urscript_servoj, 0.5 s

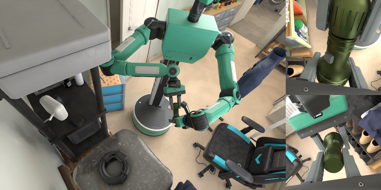R joints 76 35 -73 125 -134 82 66, 573 -47 1304, 63 29 -72, 35 -93 -6, 32. L joints 70 9 -60 68 -88 105 -94, 612 -32 1229, -42 -30 -86, -48 87 -7, 48. Torso joints 892. Camera 1043 -282 2021, -58 5 -81, -10 99 13
servoj([1.3181, 0.6184, -1.2816, 2.1790, -2.3404, 1.4242, 1.1567]) # right
rq_move(180) # right
servoj([1.2136, 0.1509, -1.0419, 1.1823, -1.5359, 1.8391, -1.6451]) # left
rq_move(144) # left
set_torso([0.892])

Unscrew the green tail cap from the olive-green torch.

servoj([1.5354, 0.6484, -1.5167, 2.1756, -2.2756, 1.2885, 0.2099]) # right
rq_move(254) # right
servoj([1.2155, 0.1506, -1.0411, 1.1825, -1.5352, 1.8404, -1.6411]) # left
rq_move(166) # left
